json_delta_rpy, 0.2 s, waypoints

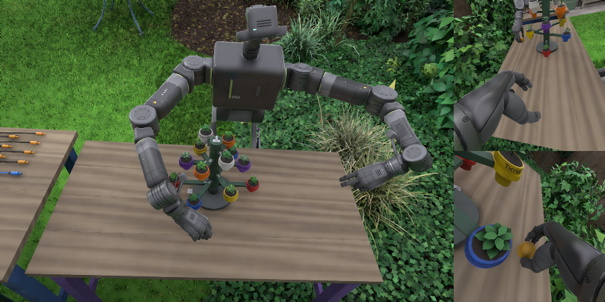R 653 -170 64, 0 0 -100, 32 95 0, 35, tips 15 21 124, 24 72 125, 6 71 125, -10 40 59, -21 40 54. L 482 382 182, -37 -17 -91, -43 90 0, 60, tips 15 -9 124, 24 -84 125, 6 -84 125, -10 -40 66, -21 -39 59. Base. Camera 1107 -133 998, -67 5 -74, 0 100 7

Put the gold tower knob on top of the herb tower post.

{"right": {"position": {"x": -2.5, "y": 0.4, "z": 56.7}, "rotation": {"roll": 0.0, "pitch": 0.0, "yaw": 1.5}, "grip": 0.21, "thumb": {"thumb_x": 0.7, "thumb_y": 13.5, "thumb_z": -2.7}, "index": {"index_x": -0.9, "index_y": -7.0, "index_z": -1.0}, "middle": {"middle_x": 0.0, "middle_y": -6.9, "middle_z": -2.0}, "ring": {"ring_x": 0.0, "ring_y": 1.0, "ring_z": -1.6}, "little": {"little_x": 0.2, "little_y": 0.5, "little_z": -1.2}}, "left": {"position": {"x": -0.1, "y": 0.1, "z": -0.1}, "thumb": {"thumb_x": 0.1, "thumb_y": 0.0, "thumb_z": 0.0}, "index": {"index_x": 0.0, "index_y": -0.2, "index_z": 0.0}, "middle": {"middle_x": -0.1, "middle_y": 0.5, "middle_z": 0.0}, "ring": {"ring_x": 0.0, "ring_y": 0.0, "ring_z": 0.1}, "little": {"little_x": 0.5, "little_y": -0.1, "little_z": -0.2}}, "base": {"forward": -0.1, "left": -0.1, "turn_left": 0.0}}
